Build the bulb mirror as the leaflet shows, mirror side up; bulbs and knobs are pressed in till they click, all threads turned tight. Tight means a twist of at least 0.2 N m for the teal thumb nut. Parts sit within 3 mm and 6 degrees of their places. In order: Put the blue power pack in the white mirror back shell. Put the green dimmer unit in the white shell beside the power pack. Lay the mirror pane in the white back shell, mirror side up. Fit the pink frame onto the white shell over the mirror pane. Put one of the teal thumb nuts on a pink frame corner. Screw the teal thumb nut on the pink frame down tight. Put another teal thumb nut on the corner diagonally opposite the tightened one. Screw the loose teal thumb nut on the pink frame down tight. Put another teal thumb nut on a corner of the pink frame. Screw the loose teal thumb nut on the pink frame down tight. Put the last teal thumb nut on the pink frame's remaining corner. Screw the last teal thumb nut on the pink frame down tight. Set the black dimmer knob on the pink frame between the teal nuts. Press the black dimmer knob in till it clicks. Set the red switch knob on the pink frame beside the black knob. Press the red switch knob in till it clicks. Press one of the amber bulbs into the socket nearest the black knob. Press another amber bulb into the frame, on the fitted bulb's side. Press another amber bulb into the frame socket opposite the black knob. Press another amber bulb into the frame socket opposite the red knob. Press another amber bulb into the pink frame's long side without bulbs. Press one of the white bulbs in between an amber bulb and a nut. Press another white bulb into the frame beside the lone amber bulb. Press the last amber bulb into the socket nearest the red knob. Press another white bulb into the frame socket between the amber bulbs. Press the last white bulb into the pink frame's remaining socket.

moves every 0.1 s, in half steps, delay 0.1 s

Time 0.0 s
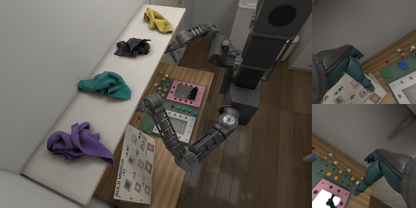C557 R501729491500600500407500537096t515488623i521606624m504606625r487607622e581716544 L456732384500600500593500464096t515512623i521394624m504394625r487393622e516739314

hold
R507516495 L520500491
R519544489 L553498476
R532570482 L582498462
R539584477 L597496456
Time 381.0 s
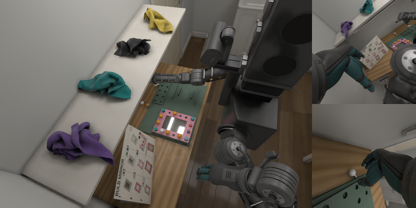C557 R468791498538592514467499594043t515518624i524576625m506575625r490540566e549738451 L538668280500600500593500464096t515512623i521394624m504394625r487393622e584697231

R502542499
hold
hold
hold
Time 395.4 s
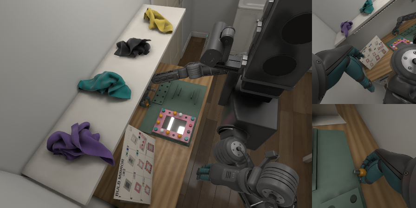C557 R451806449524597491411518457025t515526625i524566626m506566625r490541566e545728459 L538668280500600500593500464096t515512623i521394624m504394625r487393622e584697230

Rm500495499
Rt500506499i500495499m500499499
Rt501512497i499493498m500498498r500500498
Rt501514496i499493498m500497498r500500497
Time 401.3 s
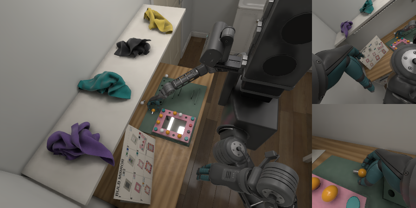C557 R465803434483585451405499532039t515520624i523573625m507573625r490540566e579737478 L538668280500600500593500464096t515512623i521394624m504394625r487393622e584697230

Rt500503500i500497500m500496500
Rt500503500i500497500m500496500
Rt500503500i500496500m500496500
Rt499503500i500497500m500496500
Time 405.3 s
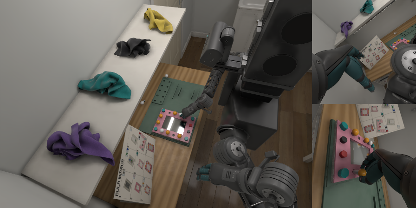C557 R526792412481591538413502451022t514527624i524564625m506563625r490543556e599734485 L538668280500600500593500464096t515512623i521394624m504394625r487393622e584697230

R499504503503500501500
R500506500508500504500
R504506494513500508500
R507508489521500511500
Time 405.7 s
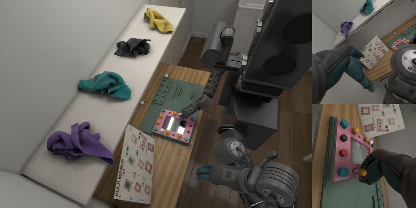C557 R526793413480589541413502452022t514527624i524564625m506563625r490543556e599735485 L538668280500600500593500464096t515512623i521394624m504394625r487393622e584697230

R508510487524500513500
R508508487526500514500
R506506487526502514500e485530469
R506506487524502513500
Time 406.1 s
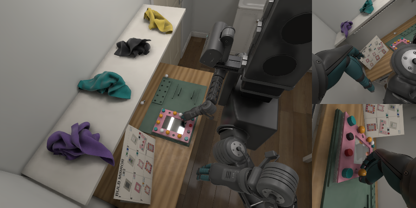C557 R527794411473580554412502452022t514527624i524564625m506563625r490543556e598741479 L538668280500600500593500464096t515512623i521394624m504394625r487393622e584697230

R503504490516500509500t501510498i499496499m500494498
Rt501508498i499497499m500495498
R500500500503500501500
hold
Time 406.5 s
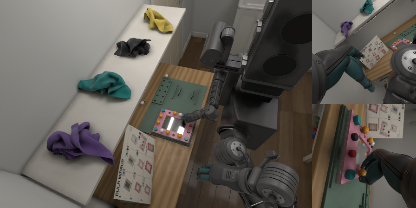C557 R527795410468571563412502453022t515526624i523564625m506563625r490543556e596745475 L538668280500600500593500464096t515512623i521394624m504394625r487393622e584697230

hold
R500510500t501514497i499494499m500493497
R500518500t501518495i499492498m500491496
R502522499t501519495
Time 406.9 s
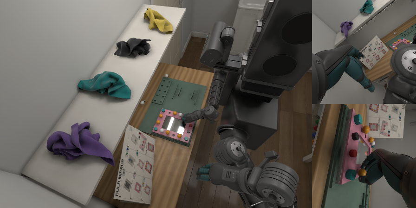C557 R527796410468570563412502453021t514527624i523564625m506563625r490543556e596745474 L538668280500600500593500464096t515512623i521394624m504394625r487393622e584697230

R503526501t504522493i499491497m499489495
Rt506525492i499490497m499488495
Rt507528491i499490497
R503512503m500488496
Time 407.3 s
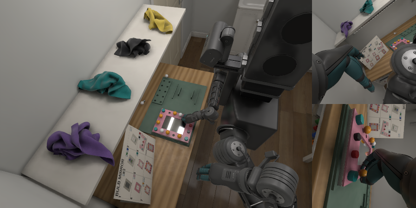C557 R527797409467570563412501453020t510526623i523561624m505562624r490543556e596746474 L538668280500600500593500464096t515512623i521394624m504394625r487393622e584697231

R503502503
R503496503
R501490504
hold
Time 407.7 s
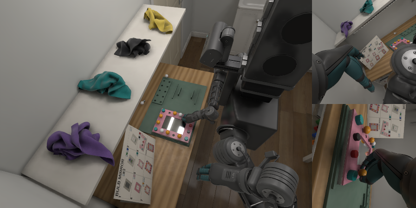C557 R528796409468570563412502453020t512527624i524562625m506563625r490543556e597746474 L538668280500600500593500464096t515512623i521394624m504394625r487393622e584697230

Rt503526491i497487496m500486494
R498494501
hold
hold
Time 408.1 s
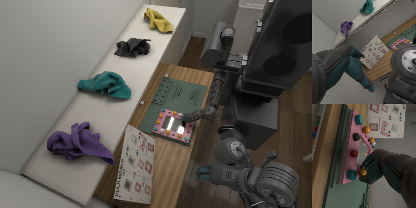C557 R528796410468571563412503453020t514528624i524563625m507563625r490543556e597745474 L538668280500600500593500464096t515512623i521394624m504394625r487393622e584697230

Rt501523492i498488495m499487494
Rt500511497i499495498m499494498
Rt500499500i500501500m500501500
Rt500497500i500503500m500503500
R500496500t500496500i500504500m500505500
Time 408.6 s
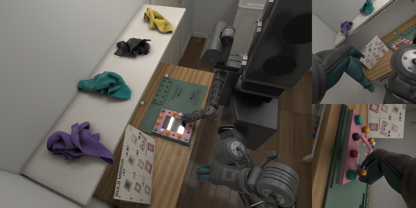C557 R527796410468571563412502453022t514527624i524564625m507564625r490543556e597745474 L538668280500600500593500464096t515512623i521394624m504394625r487393622e584697230

Rt500490500i500511500m500511500r500499503
Rt501492500r500497506
Rt501495500i499506500r500497507
Rt501499500r500499505
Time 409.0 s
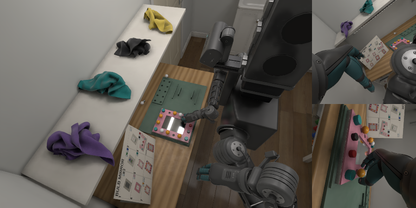C557 R527795410468570563412502453040t514519624i524574625m507573625r490542559e597745474 L538668280500600500593500464096t515512623i521394624m504394625r487393622e584697230

Rr500500504
Rm499500500
Rt500501500
hold
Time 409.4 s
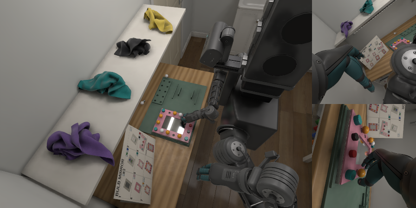C557 R527795410468571563412502453043t515518624i523576625m506575625r490540565e597745474 L538668280500600500593500464096t515512623i521394624m504394625r487393622e584697230

R503484490
R507462478498502501500
R478460493490510502500
R435474526480522503500e476492504
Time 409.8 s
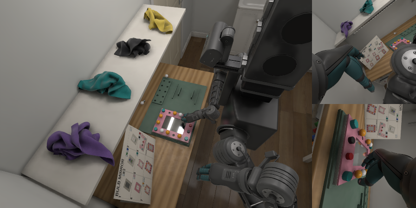C557 R528790407469571562411501454042t515518624i523576625m506575625r490540566e596746473 L538668280500600500593500464096t515512623i521394624m504394625r487393622e584697230

R398486554474532505500e468486512
R385492563470536505500e466488506
R381496564470538505500e463494498
R380496567472540504500e457498492
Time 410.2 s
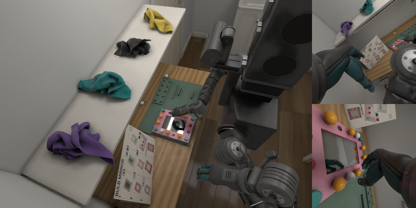C557 R508788418480582554403492476042t515518624i523576625m506575625r490540566e591744474 L538668280500600500593500464096t515512623i521394624m504394625r487393622e584697231

R381498564473542501500e449502482
R381498564475542501500e442502474
R380500567478542499500e435500468
R380502567480542497500e426498461
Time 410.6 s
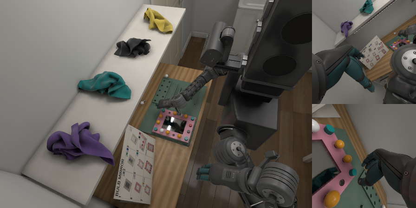C557 R483788431494591541401490509042t515518624i523576625m506575625r490540566e580744471 L538668280500600500593500464096t515512623i521394624m504394625r487393622e584697230

R382510566480544497500e416494452
R383520564482544496500e409486444
R394528560485540495500
R404530552489534493500
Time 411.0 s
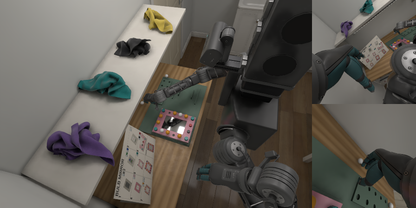C557 R459791445509596527409497541042t515518624i523576625m506575625r490540566e563743461 L538668280500600500593500464096t515512623i521394624m504394625r487393622e584697230

R417530547493530492500
R429524539494526494500
R447518530497520497500
R472512517499510498500
